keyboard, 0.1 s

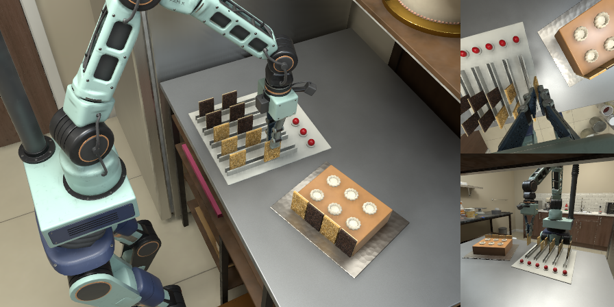R 119 1011 895, 1 100 -1, 43 -1 -90, 7. Base. Camera 1140, 0 77 64, 100 -1 0

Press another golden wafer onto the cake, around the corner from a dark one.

> d17 r7 s19 k1 q1
